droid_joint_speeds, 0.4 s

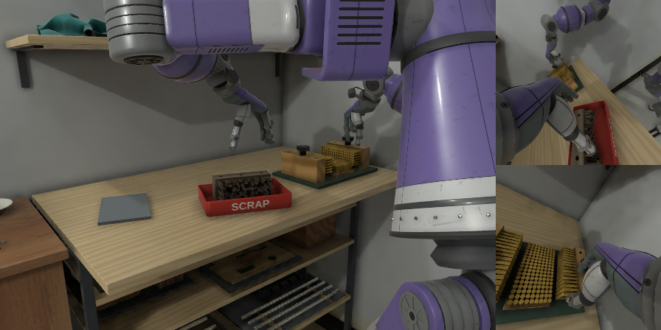R joints 68 18 -43 93 21 -83 37, 589 -62 913, 0 0 -100, 99 11 0, 33, tips 15 12 124, 14 77 125, 7 44 74, -10 40 66. L joints 116 105 -103 131 106 -53 -41, 313 301 973, 0 0 -100, -52 86 0, 96, tips 15 9 124, 21 -103 125, 4 -103 125, -12 -103 121. Torso joints 452. Base. Camera -598 416 1158, 96 -11 -26, -12 -99 -1

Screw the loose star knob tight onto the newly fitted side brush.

[0.21, -0.03, 0.00, -0.48, 0.20, 0.30, -0.29, 0.64, 0.000, 0.000, 0.000, 0.002, 0.011, 0.000, 0.000, 0.000, 0.000, 0.000, 0.000, 0.000, 0.00, 0.00, 0.00, 0.01, -0.01, 0.00, 0.01, 0.00, 0.000, 0.000, 0.000, 0.000, 0.000, 0.000, 0.000, 0.000, 0.000, 0.000, 0.000, 0.000, 0.000, 0.000, 0.001, 0.002]
